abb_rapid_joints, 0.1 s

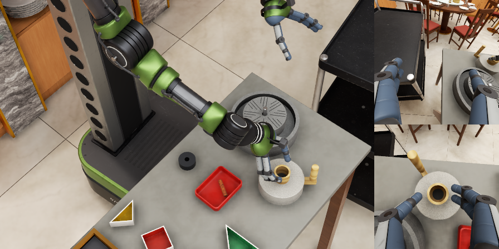R joints -2 23 48 53 -57 49, 691 -126 96, 53 5 -84, 10 -99 1, 57, tips 0 -37 146, 12 36 147, -12 36 146. L joints 17 -14 100 67 -66 29, 540 217 210, 85 -7 -52, -6 -100 3, 126, tips 0 75 145, 12 -74 147, -12 -74 147. Torso joints 816. Base. Camera 1087 -926 1624, -38 42 -83, 80 60 -6
T_ROB_R: MoveAbsJ [-1.6,23.5,48.2,52.8,-56.6,48.9], vmax, fine, tool0;
T_ROB_R: g_MoveTo 56.8;
T_ROB_R: Set_thumb [0.0,-37.5,145.7];
T_ROB_R: Set_index [11.5,36.4,146.6];
T_ROB_R: Set_middle [-11.5,36.5,146.4];
T_ROB_L: MoveAbsJ [16.8,-14.0,100.2,67.2,-66.0,28.8], vmax, fine, tool0;
T_ROB_L: g_MoveTo 126.1;
T_ROB_L: Set_thumb [0.0,75.2,145.4];
T_ROB_L: Set_index [11.5,-74.1,146.5];
T_ROB_L: Set_middle [-11.5,-74.1,146.5];
Set_torso [816.2];
Set_base [0.0,0.0,0.0];

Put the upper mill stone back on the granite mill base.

T_ROB_R: MoveAbsJ [-1.5,26.5,39.0,56.3,-53.0,42.7], vmax, fine, tool0;
T_ROB_R: g_MoveTo 33.7;
T_ROB_R: Set_thumb [0.0,-25.9,145.7];
T_ROB_R: Set_index [11.5,24.7,146.6];
T_ROB_R: Set_middle [-11.5,24.8,146.4];
Set_base [-0.1,0.0,0.0];
